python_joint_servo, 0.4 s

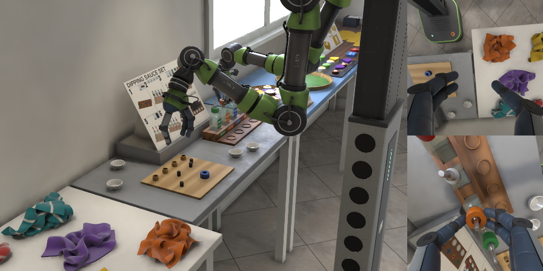R joints 12 17 76 -7 -56 -167, 620 -341 155, -4 2 -100, -93 37 4, 28, tips 0 -22 145, 12 23 146, -12 22 146. L joints 20 -4 129 -35 -100 -134, 388 399 313, 0 0 -100, 17 99 0, 59, tips 0 38 145, 12 -38 146, -12 -38 146. Torso joints 807. Base. Camera -435 1652 968, 46 -79 -40, -87 -50 -1
right.servo_j([0.201, 0.300, 1.322, -0.130, -0.976, -2.923])
right.gripper.move(0.028)
right.move_thumb(0.000, -0.022, 0.145)
right.move_index(0.012, 0.023, 0.146)
right.move_middle(-0.012, 0.022, 0.146)
left.servo_j([0.351, -0.074, 2.250, -0.604, -1.744, -2.332])
left.gripper.move(0.059)
left.move_thumb(0.000, 0.038, 0.145)
left.move_index(0.012, -0.038, 0.146)
left.move_middle(-0.012, -0.038, 0.146)
torso.move(0.807)
base.move(0.000, 0.000, 0.000)

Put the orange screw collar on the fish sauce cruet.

right.servo_j([0.201, 0.305, 1.289, -0.133, -0.949, -2.919])
right.gripper.move(0.013)
right.move_thumb(0.000, -0.014, 0.142)
right.move_index(0.012, 0.016, 0.144)
right.move_middle(-0.012, 0.015, 0.144)
left.servo_j([0.348, -0.071, 2.247, -0.607, -1.745, -2.330])
left.move_index(0.012, -0.038, 0.147)
left.move_middle(-0.012, -0.038, 0.147)
